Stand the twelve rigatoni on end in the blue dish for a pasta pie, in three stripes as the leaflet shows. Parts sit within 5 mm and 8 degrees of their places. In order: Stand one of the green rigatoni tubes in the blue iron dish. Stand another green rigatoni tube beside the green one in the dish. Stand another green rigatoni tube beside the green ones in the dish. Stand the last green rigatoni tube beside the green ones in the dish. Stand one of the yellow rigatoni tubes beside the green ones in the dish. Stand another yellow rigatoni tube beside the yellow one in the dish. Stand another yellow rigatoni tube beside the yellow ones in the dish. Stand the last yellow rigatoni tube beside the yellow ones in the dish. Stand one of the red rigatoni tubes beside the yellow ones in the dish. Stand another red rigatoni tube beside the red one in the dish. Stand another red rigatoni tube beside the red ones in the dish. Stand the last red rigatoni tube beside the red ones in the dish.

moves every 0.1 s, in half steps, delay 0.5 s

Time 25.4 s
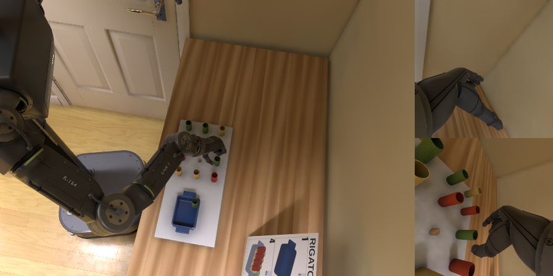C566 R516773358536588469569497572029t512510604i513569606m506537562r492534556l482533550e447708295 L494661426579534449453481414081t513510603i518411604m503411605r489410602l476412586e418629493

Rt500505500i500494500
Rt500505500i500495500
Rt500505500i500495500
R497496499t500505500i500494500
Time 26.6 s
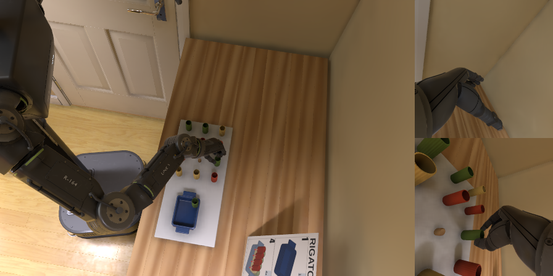C566 R516776358536588469569497572009t512523605i513554606m506537562r492534556l482533550e447709296 L494661426579534449453481414081t513510603i518411604m503411605r489410602l476412586e418629493

R446472391498540501500m500500497r500500498l500500498
R444486383498542501500
R444494383500544500500m500500497r500500498l500500498
R444500383500544500500e448476443
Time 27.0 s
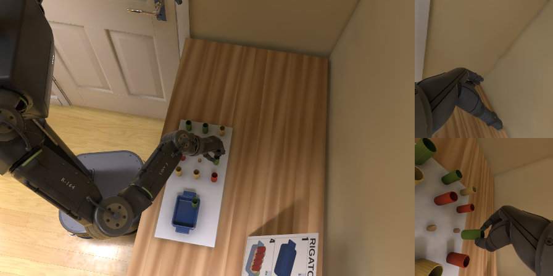C566 R514766354534588467574497567007t512525604i513553605m506537559r492534553l483533548e445704289 L494661426579534449453481414081t513510603i518411604m503411605r489410602l476412586e418629493

R446500391500542500500
R452500402498536501500m500501498r500501498l500501499
R461500422498530501500
R470500440498522501500
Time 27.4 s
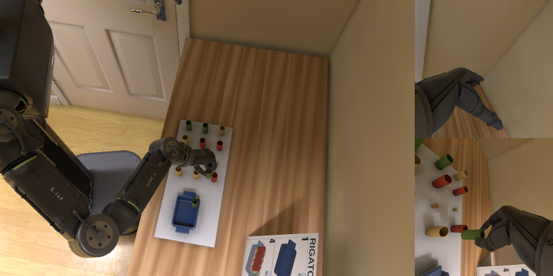C566 R506761337526588460586497551007t512525604i513553605m506537556r492534551l482533546e437702278 L494660426579534449453481414081t513510603i518411604m503411605r489410602l476412586e418629493

R480500464
Rt502513496r500501499l500501499
hold
R497498499500502500500
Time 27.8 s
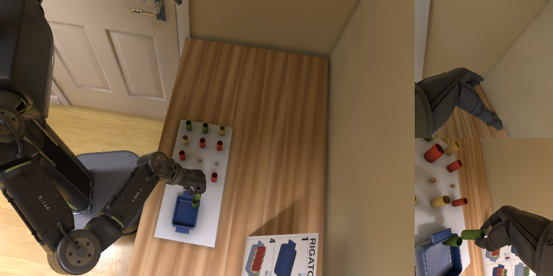C566 R498761321517588456595497532007t512525604i513553605m506538553r492534549l482533544e430698271 L494660426579534449453481414081t513510603i518411604m503411605r489410602l476412586e418629493

hold
hold
hold
hold
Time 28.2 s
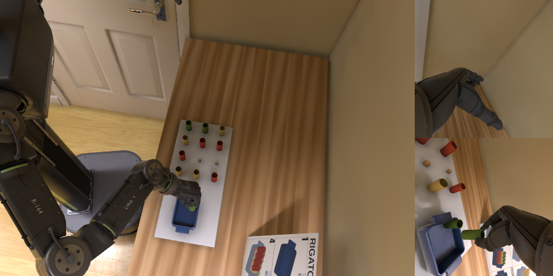C566 R495762315514588455597497525007t512525604i513553605m506538553r492535548l482534543e428697269 L494660426579534449453481414081t513510603i518411604m503411605r489410602l476412586e418629493

hold
R496514501499500498500t501510497i501490497
R496530501t501509498i501492498
R496548501t501508498i501493498
R496558501499500498500t501507498m500500501
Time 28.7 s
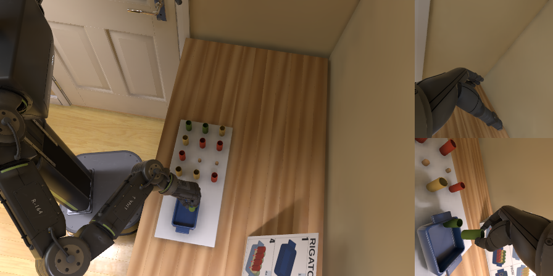C566 R495761315514588455597497524007t513525604i513553605m506538553r492536547l482535543e428697269 L494660426579534449453481414081t513510603i518411604m503411605r489410602l476412586e418629493

R498560501i501494498m500499502r499500501l500500501
R500554500t501506499
R503542503m500499502r500500502l500499502
R506530506i500494499
Ri500495499m500500502
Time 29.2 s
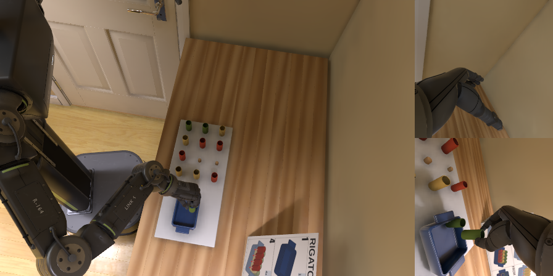C566 R495766315514588454597497524008t513525605i513554605m506538553r492536547l482535543e428700270 L494660426579534449453481414081t513510603i518411604m503411605r489410602l476412586e418629493

Rr500499501
R501502502l501500501
hold
Rt501506499
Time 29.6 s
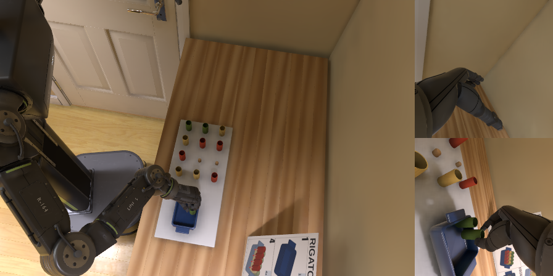C566 R496774315514588454597497524008t513524605i513554605m506537555r491535549l482534544e428704273 L494660426579534449453481414081t513510603i518411604m503411605r489410602l476412586e418629493

hold
Rt501504499i501496499
R498500501t500502500i500499500
Rt500499500i500501500
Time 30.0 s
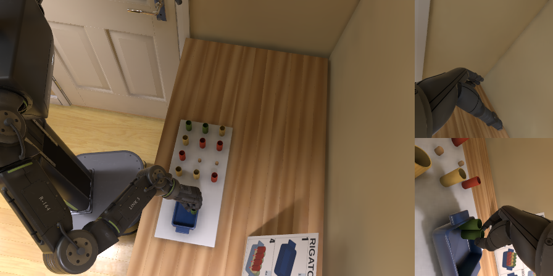C566 R496776315514588454597496524008t513525605i513554605m506537556r492535550l482534545e429704274 L494660426579534449453481414081t513510603i518411604m503411605r489410602l476412586e418629493

R498502501t500499500i500502500
R498500501t500498500i500502500
R498492501t500498500i500503500
R499482503t500494500i500506500m500500501r500500501
R500470515500494500500t500490499i500510500m500500502r500500502l500500501
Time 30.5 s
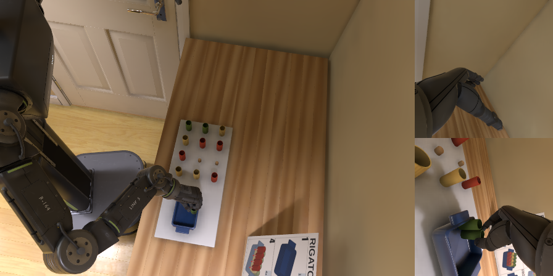C566 R497776315515588454597496524009t513524605i513554605m506537556r492535550l482534546e429704274 L494660426579534449453481414081t513510603i518411604m503411605r489410602l476412586e418629493

R502462533499488498500t500489499i500510500m500500504r500500503e513488500
R505462563499478498500m499500504l500500501e525496513
R509466594499470498500m499500504l500500501e534506527
R512474616497464499500r500500502l500500501e542516541
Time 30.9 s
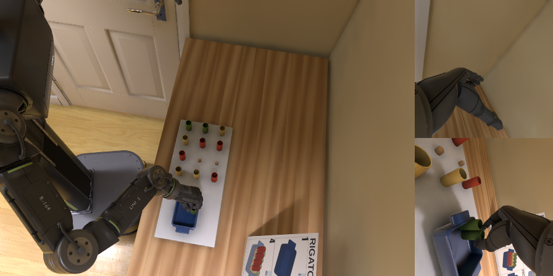C566 R497776316515588454597496524014t512521605i513558605m506537557r492534550l482534546e429704274 L494661426579534449453481414081t513510603i518411604m503411605r489410602l476412586e418629493

R513478628497460499500i500501500m500500501l500500501
R513486634497458499500l500500501
R514490636497456499500l500500501
R514496636499456498500r500499501l500500501
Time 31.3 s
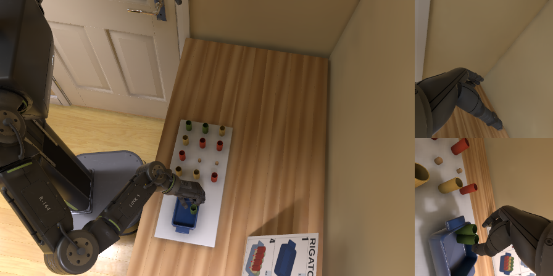C566 R497771321518587455595496530028t512511604i513568605m505537561r492534553l482534547e431703275 L494660426579534449453481414081t513510603i518411604m503411605r489410602l476412586e418629493

R513498634499456498500e550516572
R513502634499456498500
R513504634497456499500l501499501
R513510634497456499500
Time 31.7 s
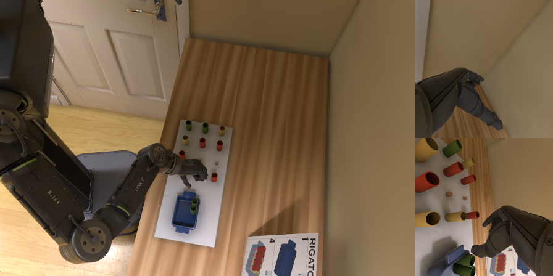C566 R500768341528587458587496550030t512510604i513568605m505537562r492534555l482534548e438707283 L494661426579534449453481414081t513510603i518411604m503411605r489410602l476412586e418629493

R515514632497458499500
R513516620499462498500
R509518602499466498500e531502572
R507518575500474500500
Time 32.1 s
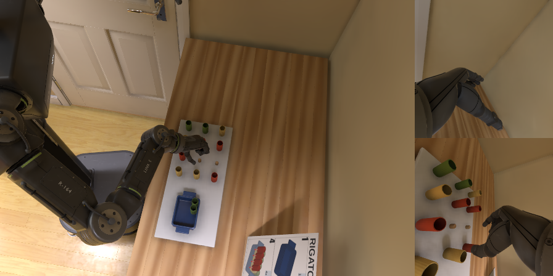C566 R503768364538586466571496570030t512510604i513569605m505537562r492533556l482533549e445710294 L494660426579534449453481414081t513510603i518411604m503411605r489410602l476412586e418629493

R504516551500482500500
R503510529502490499500
hold
hold
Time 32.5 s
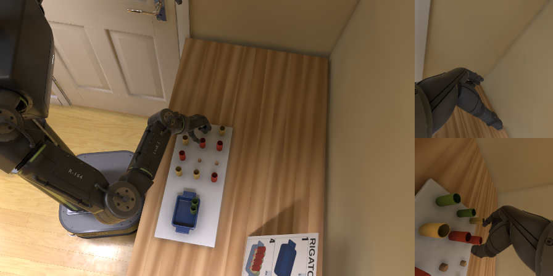C566 R505770382544585472556497582030t512510604i513569605m505537562r492533556l482533550e451712307 L494661426579534449453481414081t513510603i518411604m503411605r489410602l476412586e418629493

hold
hold
hold
hold
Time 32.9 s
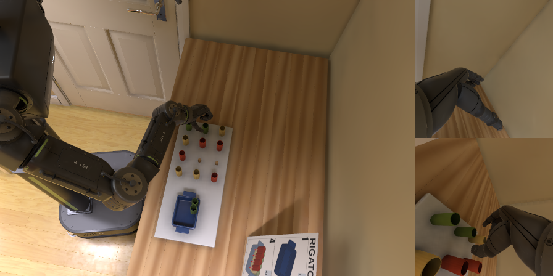C566 R506773391547585477548497588030t512510604i513569605m505537562r492533556l482533550e453712312 L494661426579534449453481414081t513510603i518411604m503411605r489410602l476412586e418629493

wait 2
R495512497t500505500i500495500
R495522497
R495526497t500505500i500495500
R497520499t500504500i500495500
Rt500504500i500495500
Ri500495500
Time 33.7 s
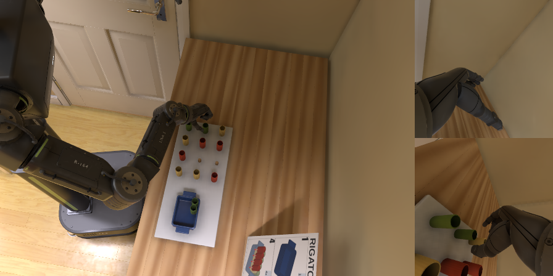C566 R506773391547585477548497588030t512510604i513569605m505537562r492533556l482533550e453712312 L494661426579534449453481414081t513510603i518411604m503411605r489410602l476412586e418629493

R497502499t500504500i500494500
Rt500504500i500494500
Rt500504500i500494500
R497498499t500504500i500494500
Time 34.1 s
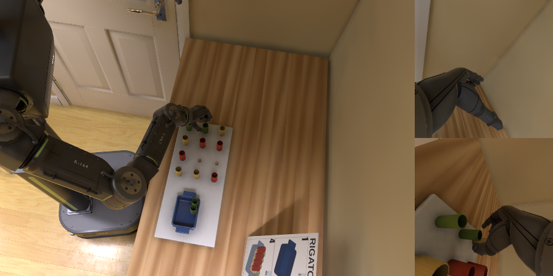C566 R506777391547585477548497588020t513516604i513561606m505537562r492533556l482533550e452714313 L494660426579534449453481414081t513510603i518411604m503411605r489410602l476412586e418629493

R497490499t500504500i500494500
R497478499t500502500i500497500
R498454494500502500500t500504499i501495498
R498434486500506500500t501509498i502491497m500500498r500500498l500500498
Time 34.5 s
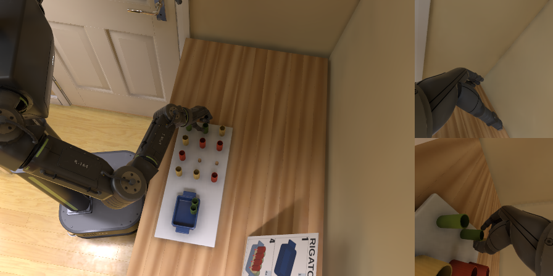C566 R506777391547585477548497588014t513520604i513556606m505537562r492533556l482533550e451714313 L494661426579534449453481414081t513510603i518411604m503411605r489410602l476412586e418629493

R492420456500514500500t501512496i502488495m500500497
R488420424500524500500t501512497r500500497e498466434
R482438390500532500500t501513497i502488496m500500497l501500498e482470416
R479462368500540500500r500500498e469478409
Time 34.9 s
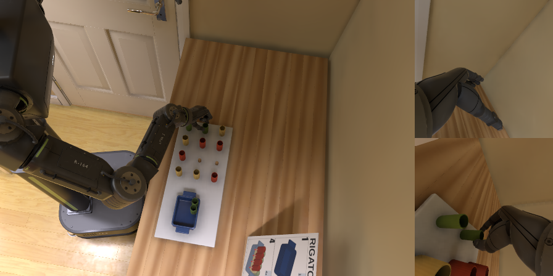C566 R506776391547585477548497588010t513521605i513552606m505537562r492533556l482533550e452713312 L494661426579534449453481414081t513510603i518411604m503411605r489410602l476412586e418629493

R479482354500542500500m500500497r500500498l501500498e456484409
R477494350498544501500e451486411
R477498348498546501500m500500497r500500498l500500498e447482414
R477500348498546501500
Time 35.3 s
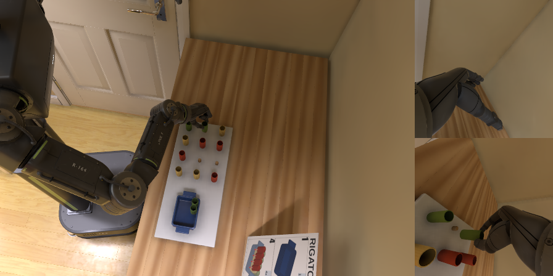C566 R505765384545585474554497584008t513522604i513550605m505537559r492533553l482533548e452708303 L494661426579534449453481414081t513510603i518411604m503411605r489410602l476412586e418629493

R479500347497546499500m500500498r500500498l500500498
R478500345497544499500
R478500345497544499500m500501498r500501498l500501499
R477500348500544500500
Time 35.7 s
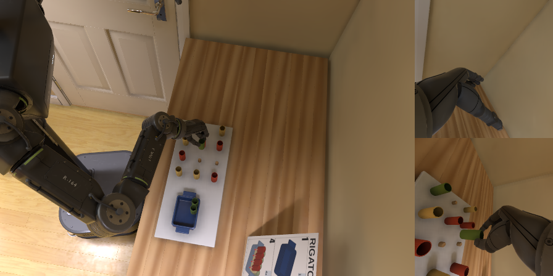C566 R502761362538586465571497570008t513523604i514551605m505537556r492533551l483533546e445706289 L494660426579534449453481414081t513510603i518411604m503411605r489410602l476412586e418629493

R479500360500542500500e451462444
R481500374500538500500e458462453
R484498398498530501500r499501499l500501499
R488498424498524501500
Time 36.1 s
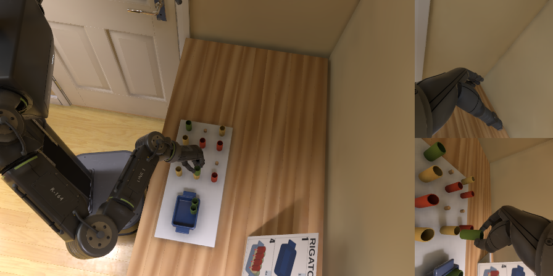C566 R499761338529585457586497552008t513523604i514551605m505537554r492533549l483533544e436702277 L494660426579534449453481414081t513510603i518411604m503411605r489410602l476412586e418629493

R491498452
R495498477
hold
hold
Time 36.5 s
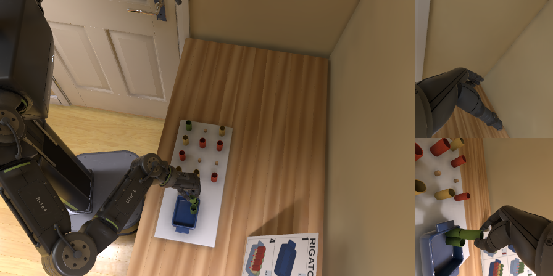C566 R496762317519586452595497532008t513523604i514551605m505538553r492534548l482534543e428696269 L494660426579534449453481414081t513510603i518411604m503411605r489410602l476412586e418629493

Rt502512497i501488496r500501500
hold
hold
hold
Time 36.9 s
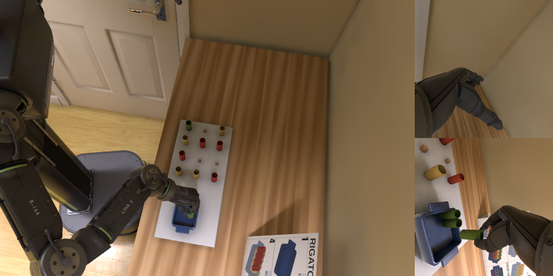C566 R495762309515585450597497524008t513523604i514551605m505538553r491535547l482535543e426695267 L494660426579534449453481414081t513510603i518411604m503411605r489410602l476412586e418629493

hold
hold
hold
hold
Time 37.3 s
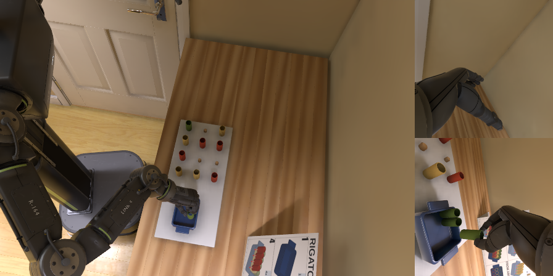C566 R495762309515585450597497524008t513523604i513551605m505538553r491535547l482535543e426695267 L494660426579534449453481414081t513510603i518411604m503411605r489410602l476412586e418629493

R497498503
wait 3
R499512503498500501500t501511497i501489496r500501499
R497528503496500501500t501509498i501491497
R497546503t500507498i501492498
R497556503496500501500i501493498m500500501r500500501l500500501
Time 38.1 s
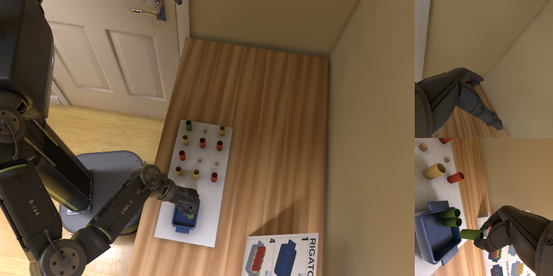C566 R495761309515585450597497524008t514523604i513551605m505538553r491535547l482535543e426695267 L494660426579534449453481414081t513510603i518411604m503411605r489410602l476412586e418629493

R499558503t500506499
R501556502i501494498m500499502r500499502l500500502
R504544505t500505499
R506530506i501495499m500499502
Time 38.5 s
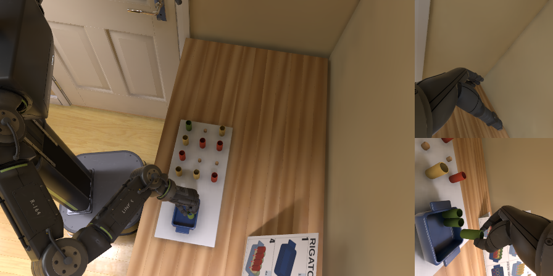C566 R494765309514585449597498524009t514523604i513551605m505538553r492536547l482535542e427697268 L494660426579534449453481414081t513510603i518411604m503411605r489410602l476412586e418629493

R506516506r500500501l501499501
Rm500500502
Rt500505499r500500501
hold
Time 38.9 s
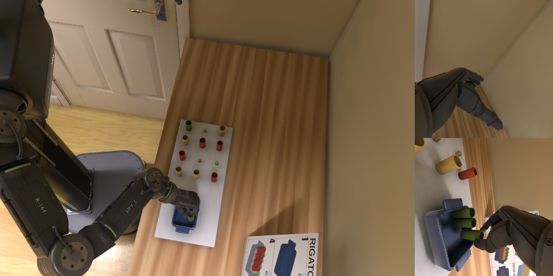C566 R495774310514584448597499524009t513522605i513551605m505537554r492535549l482535544e428701271 L494660426579534449453481414081t513510603i518411604m503411605r489410602l476412586e418629493

Rl500500501
hold
Rt500503499i500496499
R498500501t500501500i500499500
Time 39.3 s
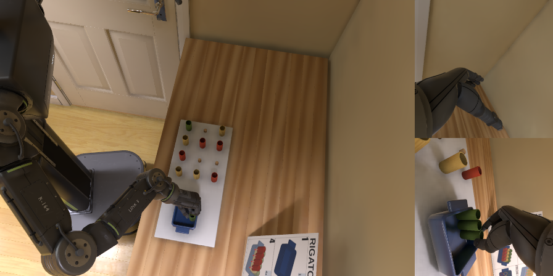C566 R496776310514584448597499524009t513522604i513552606m505537556r492535550l482534545e429703272 L494660426579534449453481414081t513510603i518411604m503411605r489410602l476412586e418629493

R498502501t500499500i500501500l500500499
Rt500499500i500501500
Rt500498500i500502500
R498492501t500498500i500503500
R497482503t500495500i500507500m500500501r500500501l500500501
R495468518500494500500t500490500i500512499m500499503r500499502
R494462540500488500500t500489500i500513499r500498503e510486497
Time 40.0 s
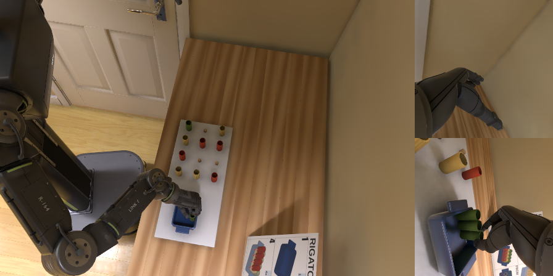C566 R496776310514584448597499524011t513521605i513553606m505537557r492535550l482534545e429703273 L494660426579534449453481414081t513510603i518411604m503411605r489410602l476412586e418629493

R491462572502476499500t500493500m500500504r500499504l500500501e519494508
R491466604502466499500t500498500r500499502l500500501
R490474627503460501500r500500502l500500501
R488480640503456501500m500500501l500500501
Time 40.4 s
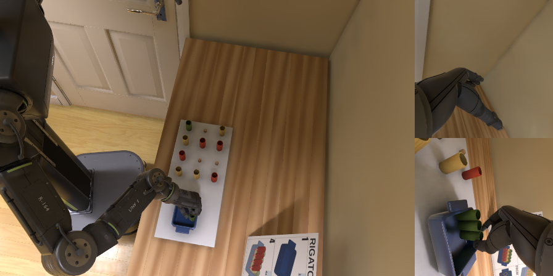C566 R496775310514584448597499524016t513518605i513558606m505537557r492535550l482534545e429702272 L494660426579534449453481414081t513510603i518411604m503411605r489410602l476412586e418629493

R487488645503454501500l500500501
R487492649503452501500m500500501l500500501e543528558
R487496649503452501500r500500501l501499503e545526563
R487500649503452501500e547524569
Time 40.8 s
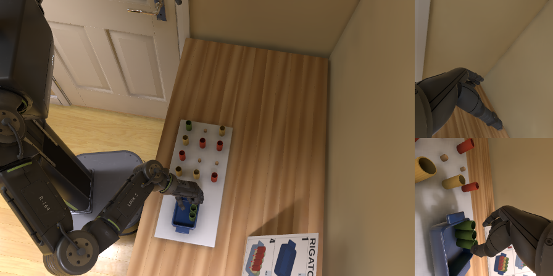C566 R495770322521584451593498536030t513510605i513569605m505536561r492533554l482534547e432702274 L494660426579534449453481414081t513510603i518411604m503411605r489410602l476412586e418629493

R488504647503452501500e546524571
R488506647504452501500e545522576
R488510647504452499500e543522581
R487514645504452499500e539518584
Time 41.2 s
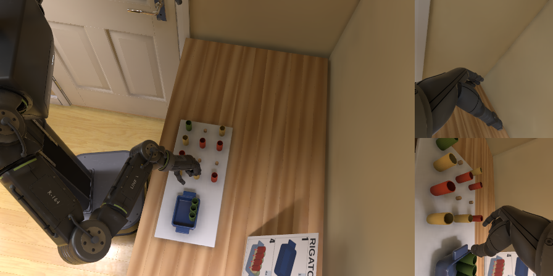C566 R494768344531585458582499558030t513510605i513569605m505536562r492534555l481534548e438707283 L494660426579534449453481414081t513510603i518411604m503411605r489410602l476412586e418629493

R489516631504458501500
R490518612503464501500
R491518585503472501500
R493516557502480499500
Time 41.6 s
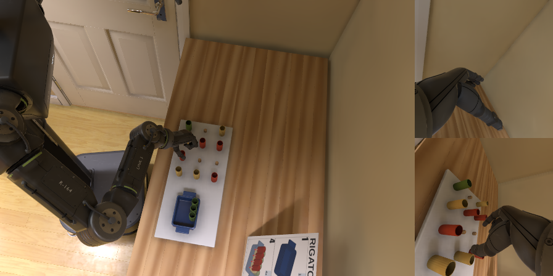C566 R492769370541586469562499578030t513510605i513569605m505536563r492533556l482533550e445711294 L494661426579534449453481414081t513510603i518411604m503411605r489410602l476412586e418629493

R495510531502488499500
hold
R499502504
hold
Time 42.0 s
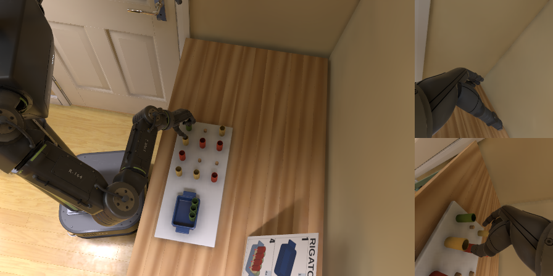C566 R491771388546586478546498589030t513510605i513569605m505536563r492533556l482533550e449713306 L494661426579534449453481414081t513510603i518411604m503411605r489410602l476412586e418629493

hold
hold
R497498499
hold
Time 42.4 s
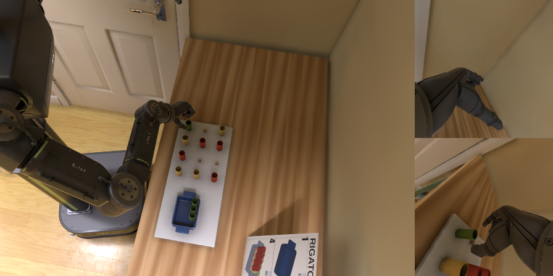C566 R491773393547586482540497591030t513510605i513569605m505536563r492533556l482533550e450714309 L494661426579534449453481414081t513510603i518411604m503411605r489410602l476412586e418629493

hold
hold
hold
R499500496
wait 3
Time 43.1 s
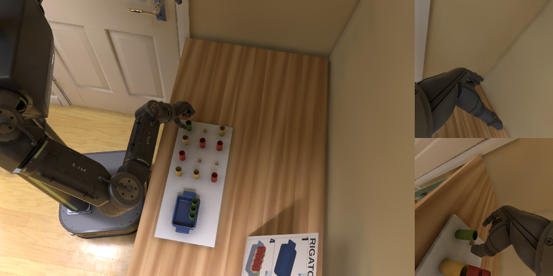C566 R491773393547586482540497592030t513510605i513569605m505536563r492533556l482533550e450714309 L494661426579534449453481414081t513510603i518411604m503411605r489410602l476412586e418629493

hold
R497510497t500505500i500495500
R497520497
R497524497i500495500
R497520499t500504500i500495500
Rt500504500
Rt500504500i500496500
Rt499504500i499496500
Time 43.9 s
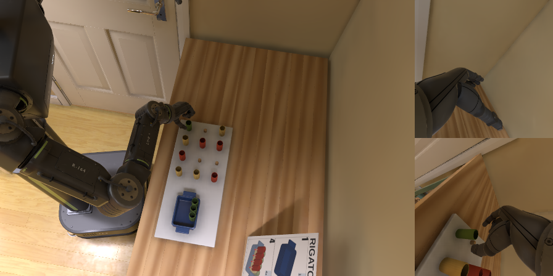C566 R491775393547586482540497592025t513513605i513566605m505536563r492533556l482533550e449714309 L494661426579534449453481414081t513510603i518411604m503411605r489410602l476412586e418629493

Rt499505500i499496500
Rt500505500i500496500
Rt500505500i500496500
R497490499t500505500i500496500
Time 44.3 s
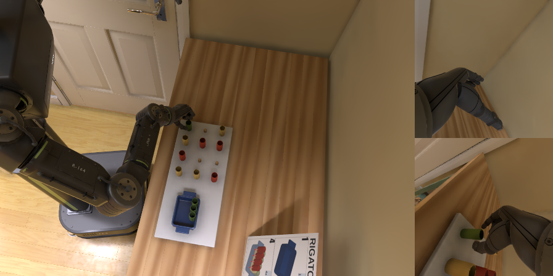C566 R491777393547586482540497592018t513517605i513561605m505536563r492533556l482533550e449716309 L494661426579534449453481414081t513510603i518411604m503411605r489410602l476412586e418629493

R499480498t500505500i500496500
R499458496500502500500t500502500i500499500
R498438488500506500500t501506498i501494498m500500499r500500499l500500499e517472482
R498422461500514500500t501510497i502490497m500500497r500500497l500500498
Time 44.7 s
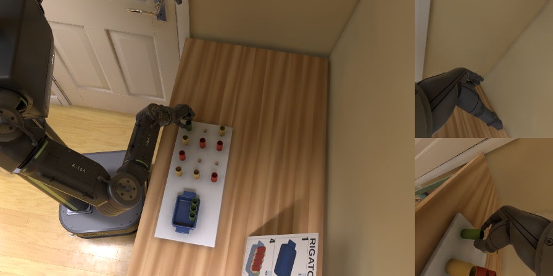C566 R491777393547586482540497592010t513523605i513556605m505536563r492533556l482533550e449716309 L494661426579534449453481414081t513510603i518411604m503411605r489410602l476412586e418629493

R498420429500522500500t501512496i502488496
R499436398500530500500m500500497l501500498
R500460376500538500500m500500497r500500498l501500498
R501480363500542500500r500500498e461478416
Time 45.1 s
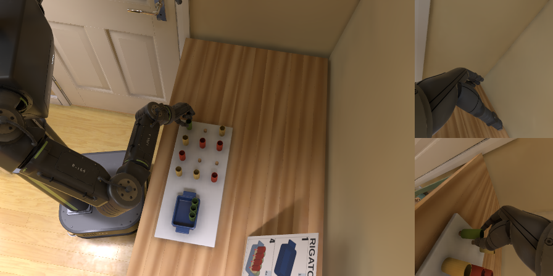C566 R491772393547586482541497591008t513525605i513555605m505536562r492533556l482533550e450714308 L494661426579534449453481414081t513510603i518411604m503411605r489410602l476412586e418629493

R501492357500544500500m500500497r500500498l500500498e457476417
R500498355498544501500
R500500355498544501500t501511497m500500497r500500498l500500498
R502500355498544501500
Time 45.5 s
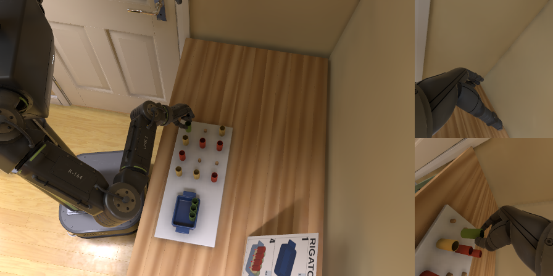C566 R491762380544586476553497585006t513526604i513554605m506537559r492533553l483533548e448709298 L494661426579534449453481414081t513510603i518411604m503411605r489410602l476412586e418629493

R502500355498544501500
R502500355497544499500m500501498r500501498l500501499
R500500355499544498500e452458440
R500498355499542498500
